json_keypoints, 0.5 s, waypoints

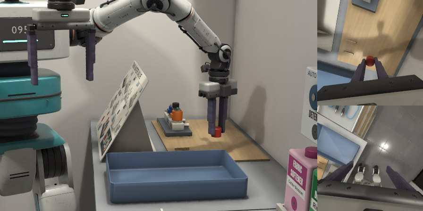R 440 23 332, 0 0 -100, 0 -100 0, 128. L 302 598 89, 0 1 -100, -10 99 1, 33. Base. Camera 1617 -382 566, -84 48 -24, 49 87 2
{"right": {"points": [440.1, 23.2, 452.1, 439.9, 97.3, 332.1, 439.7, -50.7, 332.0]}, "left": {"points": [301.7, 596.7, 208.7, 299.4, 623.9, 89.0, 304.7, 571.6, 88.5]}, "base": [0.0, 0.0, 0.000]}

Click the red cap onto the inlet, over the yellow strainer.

{"right": {"points": [439.9, 23.3, 452.2, 439.8, 97.4, 332.2, 439.6, -50.6, 332.1]}, "left": {"points": [190.4, 611.4, 256.4, 188.5, 621.6, 136.5, 190.2, 601.7, 136.4]}, "base": [-0.1, 0.0, 0.000]}
